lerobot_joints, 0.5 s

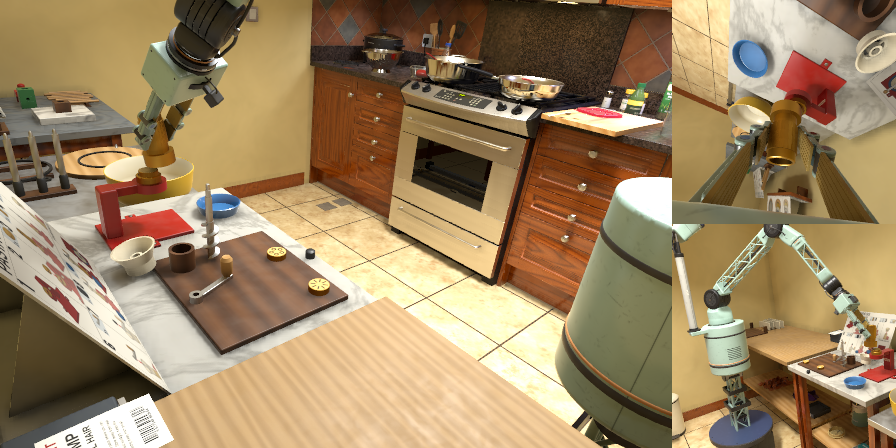R joints 148 50 95 77 -17 110, -901 -471 1017, -66 -8 -75, 27 -95 -14, 51. Torso joints 221. Base. Camera 64 -814 1299, -66 61 -44, 65 76 7
{"j1.pos": 147.9, "j2.pos": 50.3, "j3.pos": 94.7, "j4.pos": 77.2, "j5.pos": -16.8, "j6.pos": 110.5, "grip.pos": 29, "t1.pos": 221.2, "forward.pos": 0.0, "left.pos": 0.0, "turn_left.pos": 0.0}

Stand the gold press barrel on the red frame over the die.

{"j1.pos": 147.9, "j2.pos": 51.9, "j3.pos": 92.5, "j4.pos": 73.8, "j5.pos": -16.1, "j6.pos": 123.6, "grip.pos": 22, "t1.pos": 221.4, "forward.pos": -0.2, "left.pos": 0.1, "turn_left.pos": 0.0}
